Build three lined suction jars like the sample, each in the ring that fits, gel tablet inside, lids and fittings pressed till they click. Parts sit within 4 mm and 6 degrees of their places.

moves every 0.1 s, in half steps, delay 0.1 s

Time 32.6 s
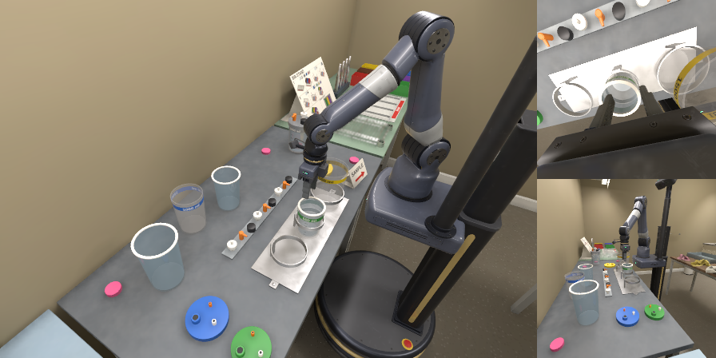C539 R541656432500600499550500587047e601539444

R477504583
R474512589
R468520602
R466526612
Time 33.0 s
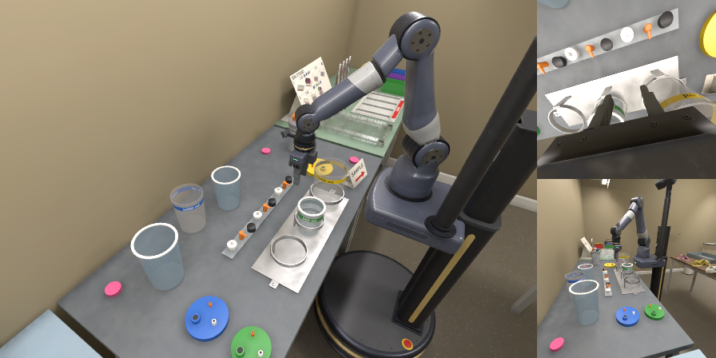C539 R535658451501600500550500587050e597541451

R466526614
R465528618
R466528616502500502503
R466528616
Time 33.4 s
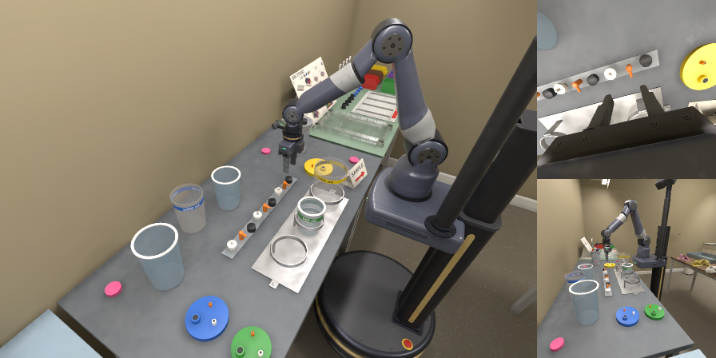C539 R527664476501600499550500587050e587546461

R466528616
R466528616
R466526614
R464526613
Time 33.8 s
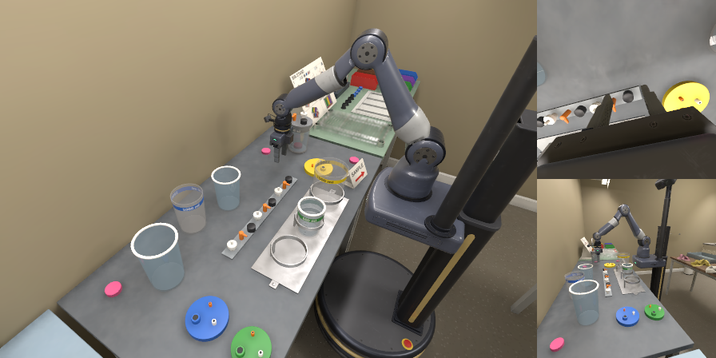C539 R519671501500600499550500587053e579555474

R464528613
R466528614502500500503
R466528614
R466532612
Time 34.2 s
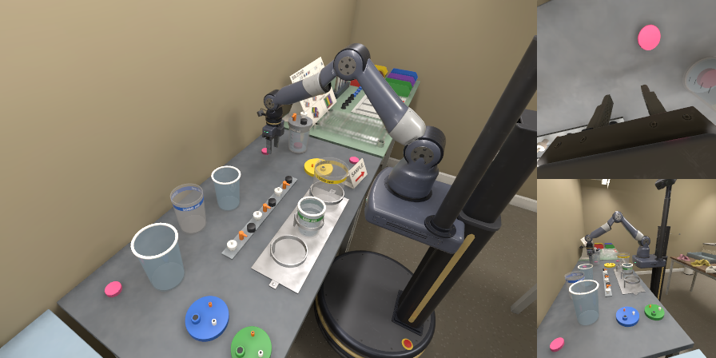C539 R511677526500600500550500587056e572568488

R470536602
R478536581
R485534550
R492528521
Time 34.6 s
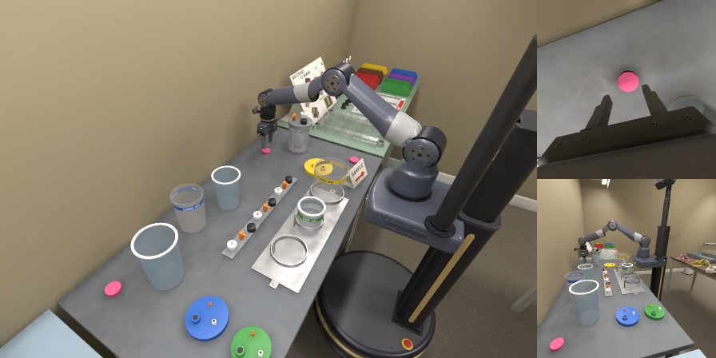C539 R505685545501600499550500587056e567587501

R497522506
R500510500
hold
R502500500
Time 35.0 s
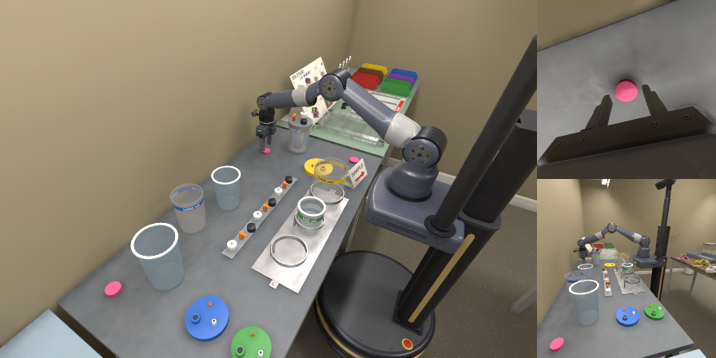C539 R504689547500600500550500587056e565592502

hold
R502502498
R503520496
R501536496
R500528498
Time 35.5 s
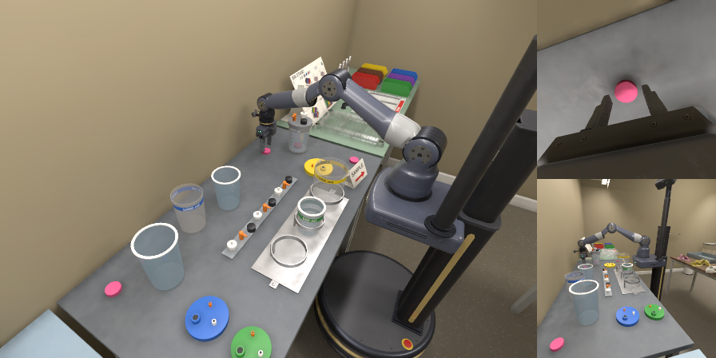C539 R504691547500600500550500587056e565593503

R502506500500500500500
hold
R502498500500500500484
hold
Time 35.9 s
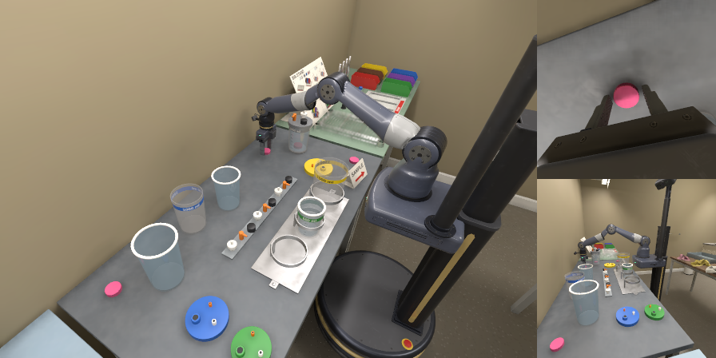C539 R504695547500600500550500587056e564596503

hold
hold
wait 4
R500496498
hold
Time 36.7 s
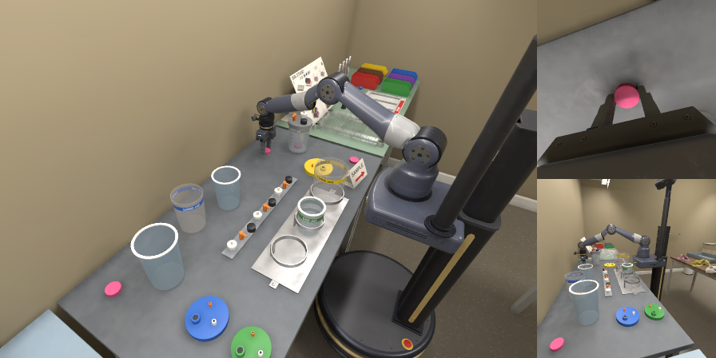C539 R504695547501600500550500587043e564596503

R502498498
hold
hold
R504474489
R509448473
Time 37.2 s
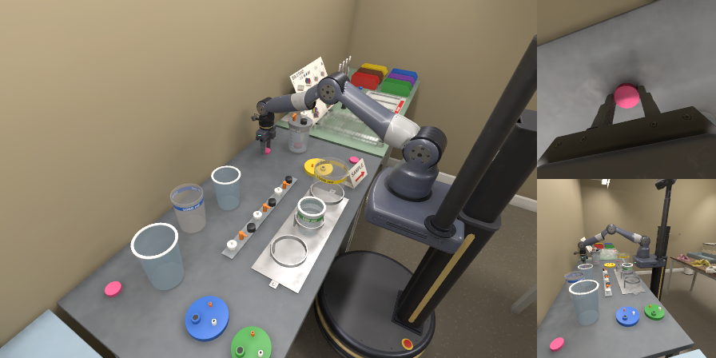C539 R504694547500600500550500587043e564596503

R518436442
R529442414
R534452396
R535458390
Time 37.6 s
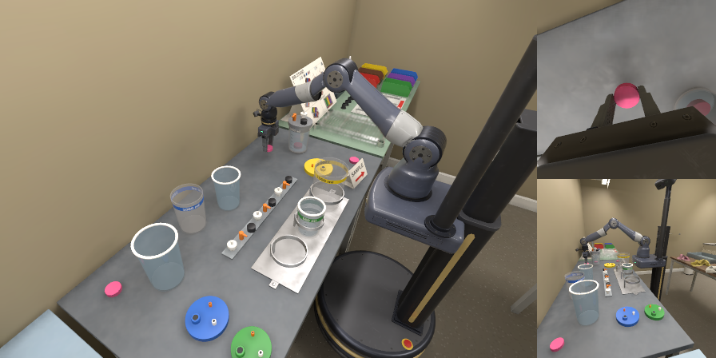C539 R508683535500600500550500587043e568580496

R536462388
R538464387
R538466389
R535466390
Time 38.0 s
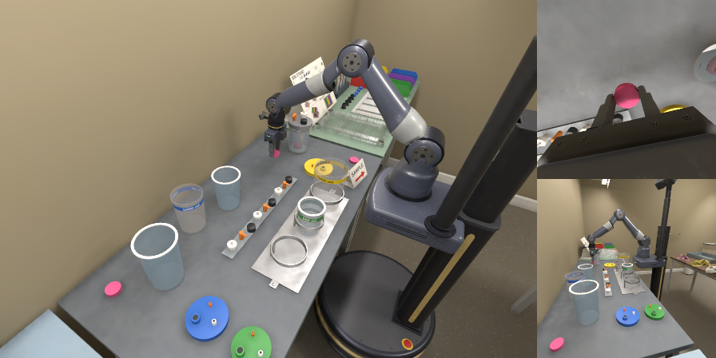C539 R515675511500600501550499587043e574562482

R536466388
R538466387
R538466389
R536464388
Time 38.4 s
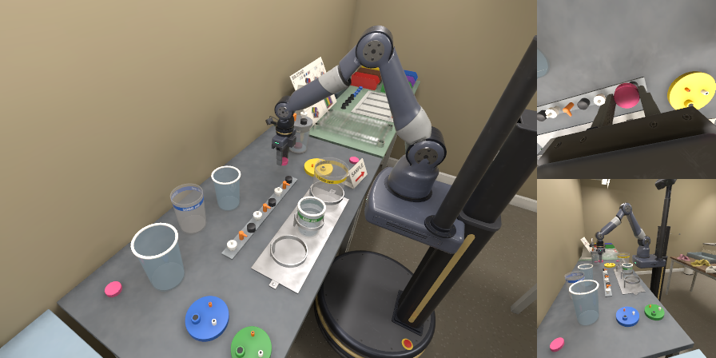C539 R523668487500600501550499587043e582551468

R536464388
R536466388
R536466387
R536466388
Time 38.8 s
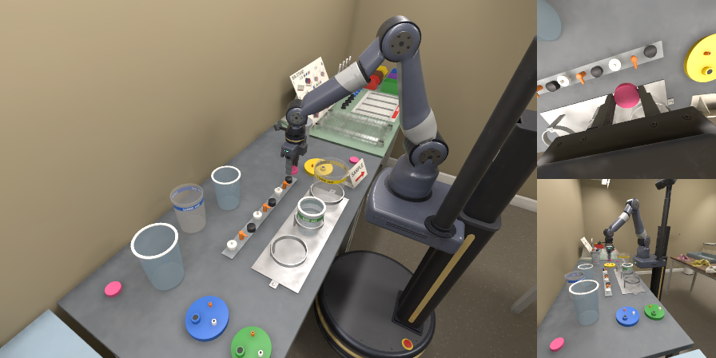C539 R531660463500600501550499587043e591543456

R538468389
R538472389
R535476390
R532486398
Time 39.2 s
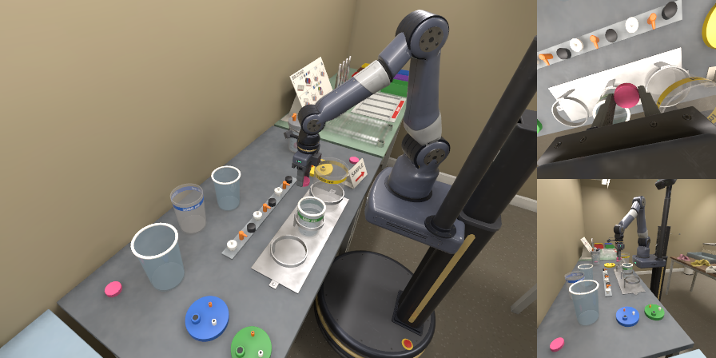C539 R538654439500600501550499587043e601539447

R523508425
R514526456
R505530481
R501522496
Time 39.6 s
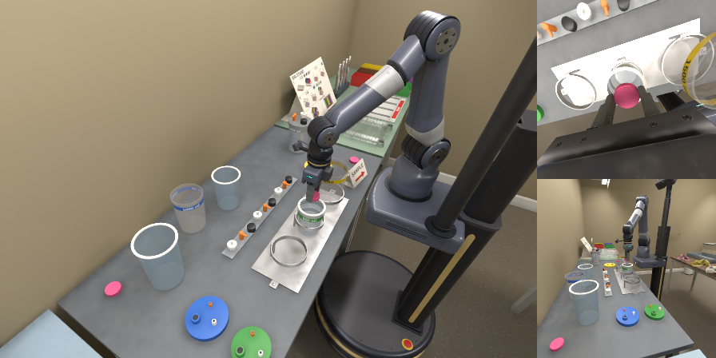C539 R544655422500600501550499587043e602539441

R502512502
R502504502
hold
hold
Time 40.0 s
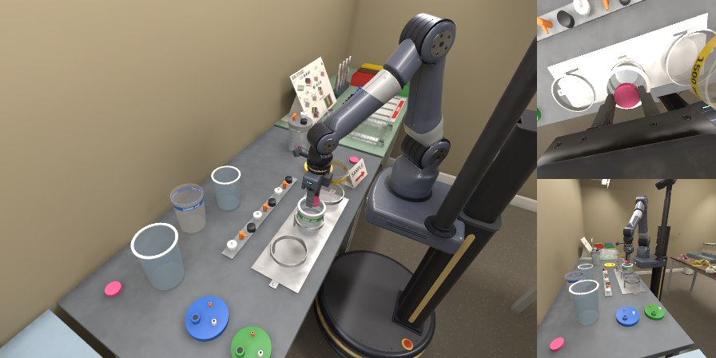C539 R544658422500600501550499587043e600540440

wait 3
R502500502
hold
hold
R502498502
R502502502500502500500
R501520504
R503540505
R501546504
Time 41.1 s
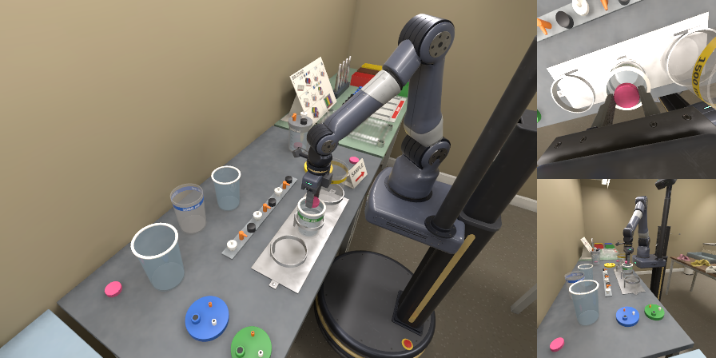C539 R544660422501600501550499586043e599541440

R502540502
R502526502
R502512502
R502506502
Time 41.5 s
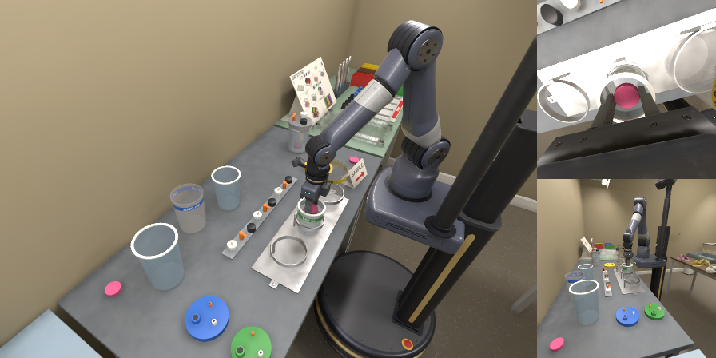C539 R544669422501600501550499586043e593544438

R502502500500500500506
R502500500
hold
hold
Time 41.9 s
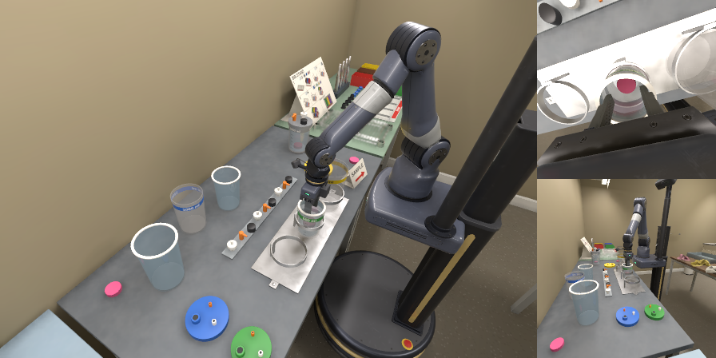C539 R544670422501600501550499586049e592544438

hold
hold
R502464502
R502428502
R502398502
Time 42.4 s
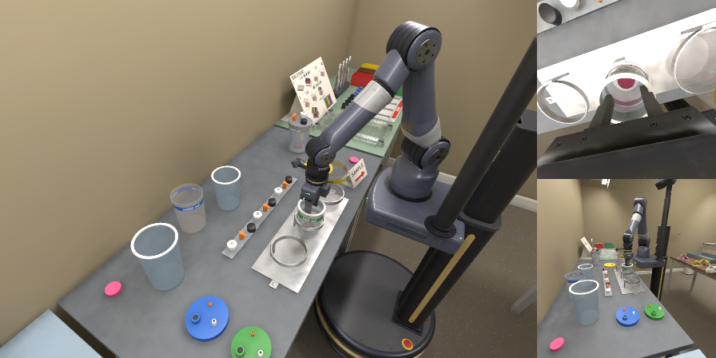C539 R544667422501600501550499586049e594543439

R505388505
R516404523
R527434545
R532464558
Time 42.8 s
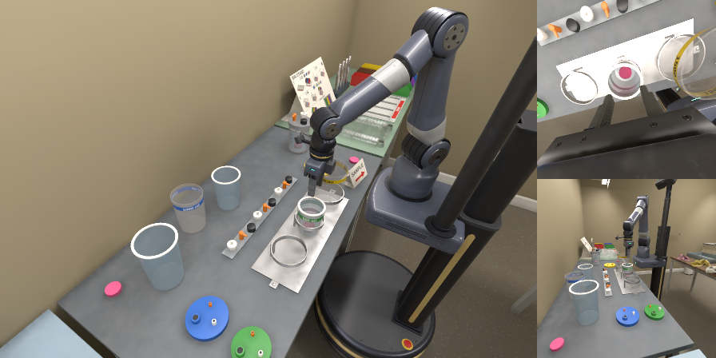C539 R545646424500600501550499586049e610536444

R531488554
R520498534
hold
R502500502
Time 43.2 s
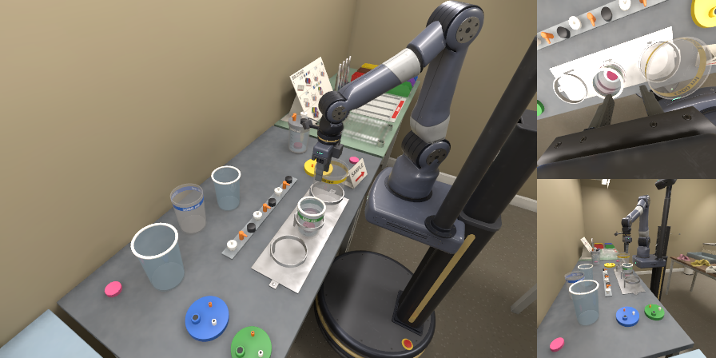C539 R551641434500600500550500586049e618534448

hold
hold
B500504500
B500511500
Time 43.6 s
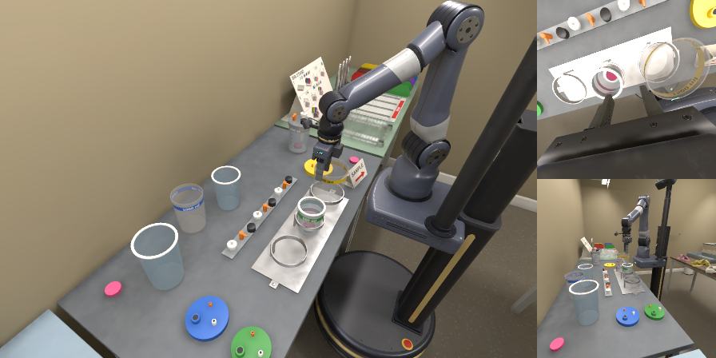C539 R551641434501600501550499586049e618534448

B501519500
B501526500
B501533499
B501539499
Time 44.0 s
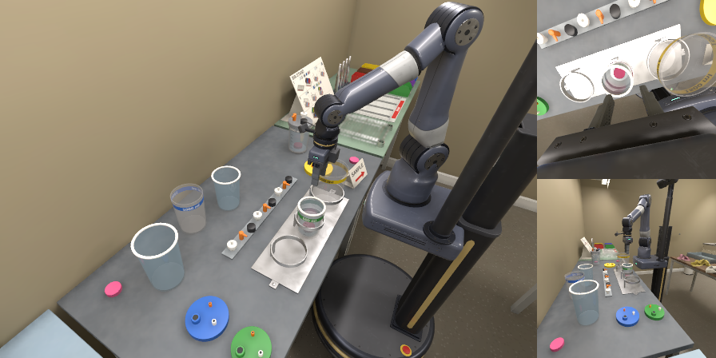C539 R546641427501600501550499586049e614534442

B502546500
B502553500
B502558499
B502561499
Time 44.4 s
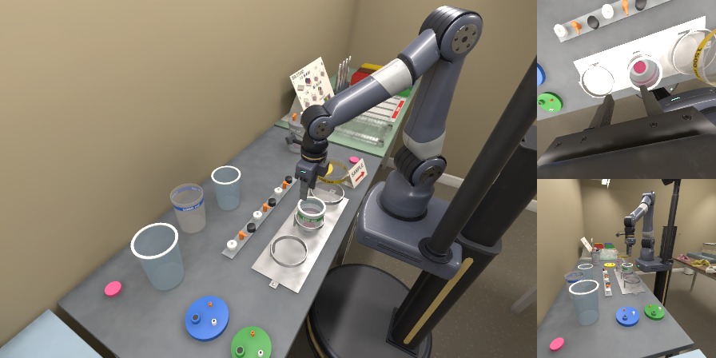C539 R535641409501600501551499586049e604534425

B502566499
B502568499
B503571499
B503570500
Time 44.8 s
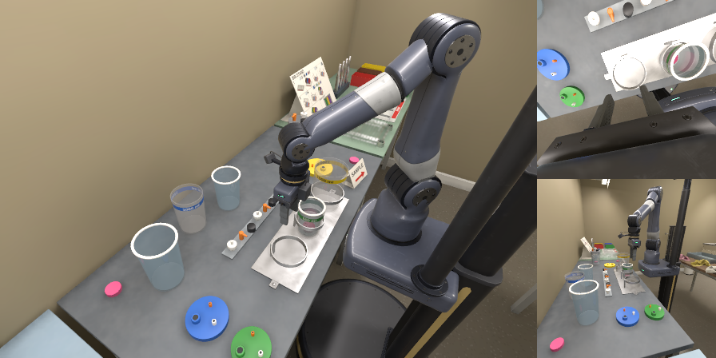C539 R520641385501600501551499586049e589534401

B503572500
B502571499
B502571499
B502568499
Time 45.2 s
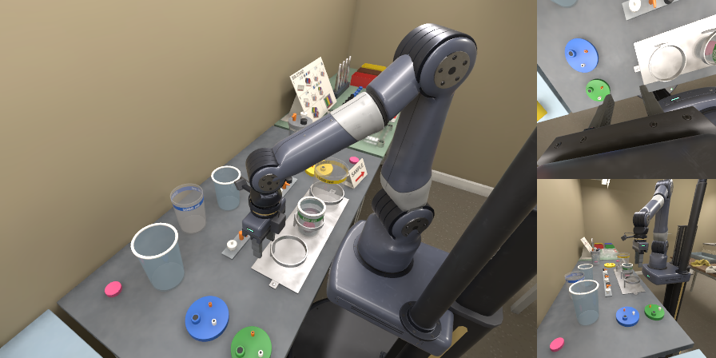C539 R504641359501600501551499586049e573534375

B503565499
B502560499
B502557500
B502552500
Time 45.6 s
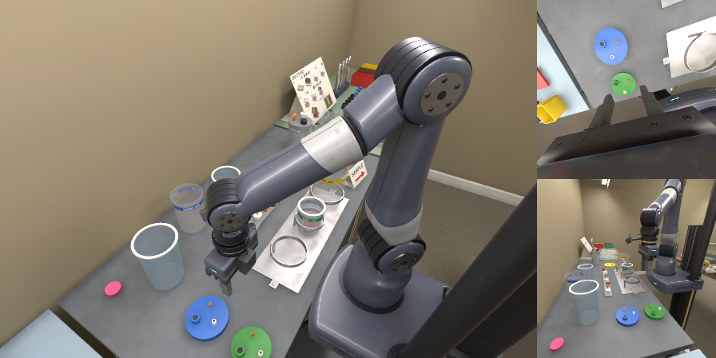C539 R489641336501600501551499586049e558534352

B502546499
B501538499
B501531500
B501525500
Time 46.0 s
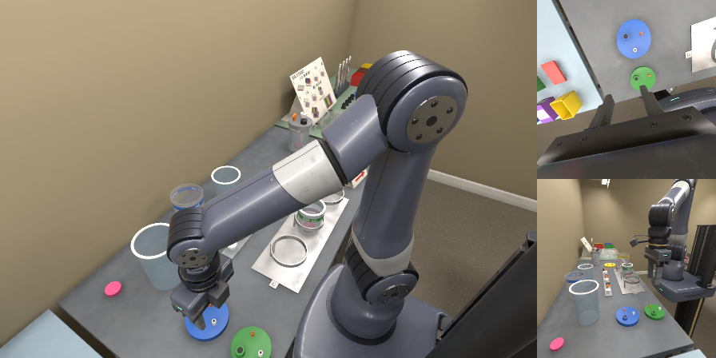C539 R479641320501600501551499586049e547534334

B501517500
B500510500
hold
hold
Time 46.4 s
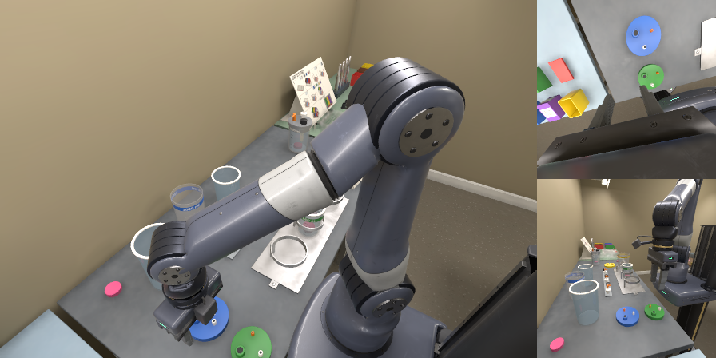C539 R475641314501600501551499586049e543534328

hold
hold
R495484528
R488472559500500500496
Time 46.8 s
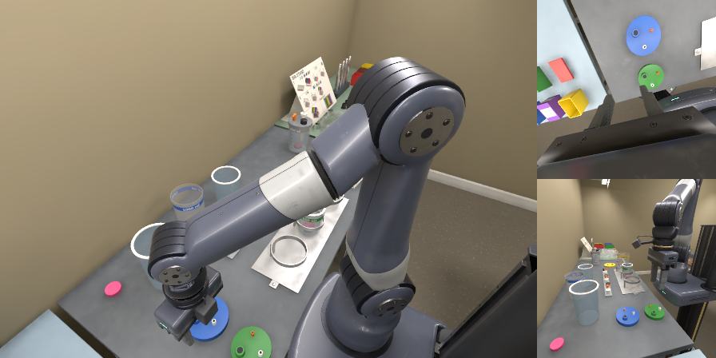C539 R475641315501600501551499586049e543534327

R478478592
R472494617500500502497
R469506629
R469510631500498502497
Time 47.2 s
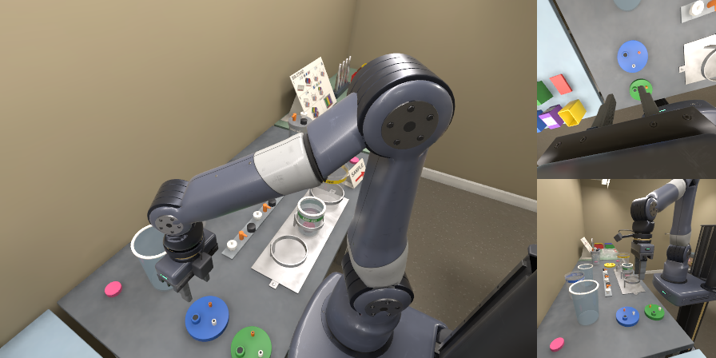C539 R470638336500600500551500586042e542534331

R470512627
R469514631500500500497
R469514631500500500500
R469514631500500502497
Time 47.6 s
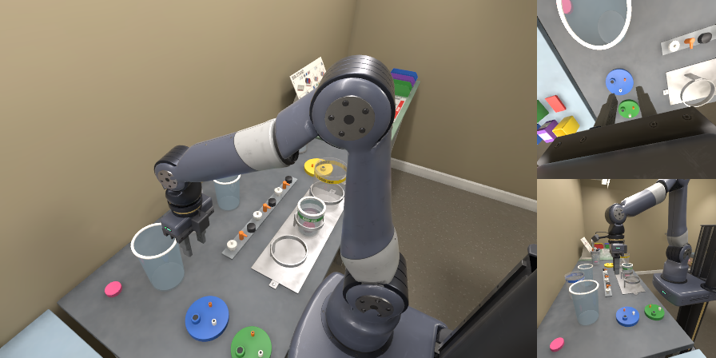C539 R463641363500600498551502586036e533537339

R469514629
R470514627
R469514629502498500500
R469514631500498502495
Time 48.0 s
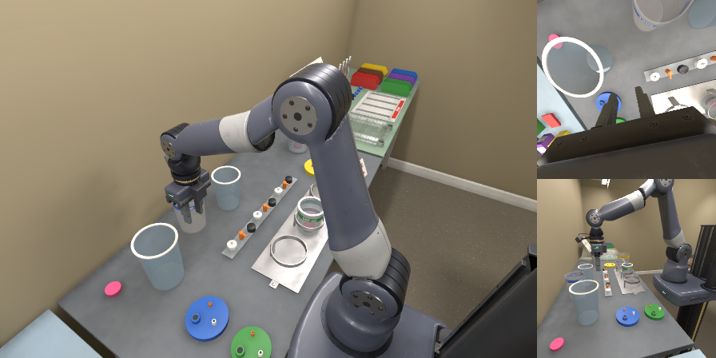C539 R456644390499600497551503586033e522543352

R470514627
R470514627502500502497
R470516623
R471522619500500500500
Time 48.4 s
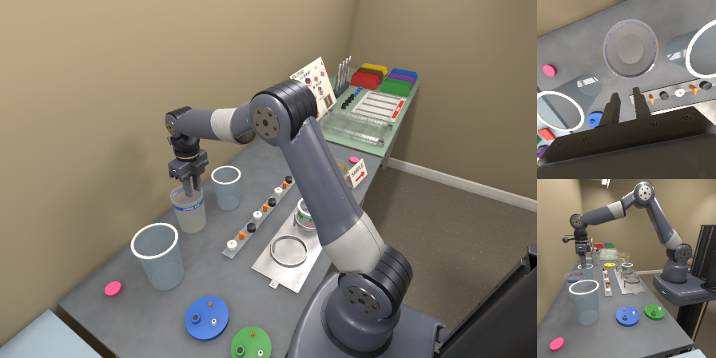C539 R449647418498600496550504587025e512555368

R478528592
R485530560
R493526529502498502500
R499522508
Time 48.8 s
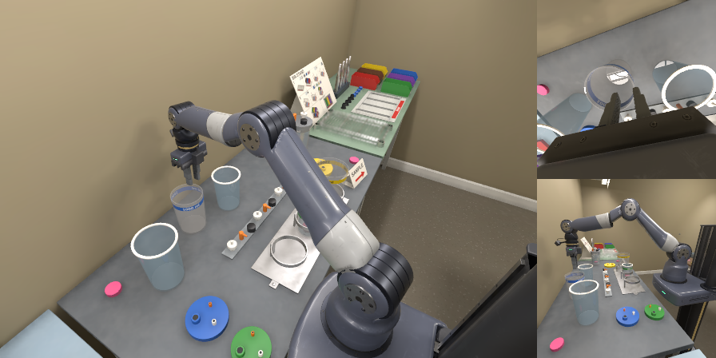C539 R445653436499600496550505587025e505571382

R502512498
R502504498
hold
hold
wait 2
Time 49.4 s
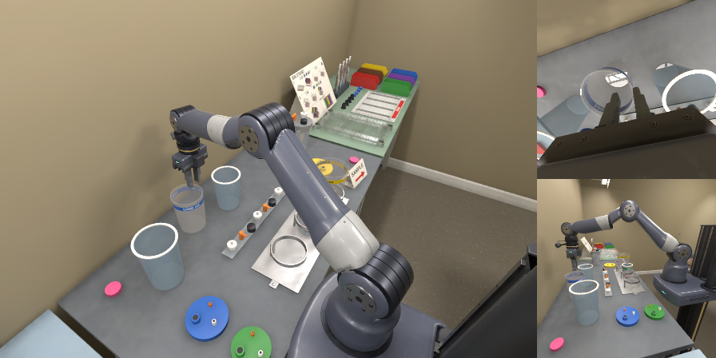C539 R445655436498600496549504587025e505572383

R503498496
hold
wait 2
R505508507
R510520512500502498500
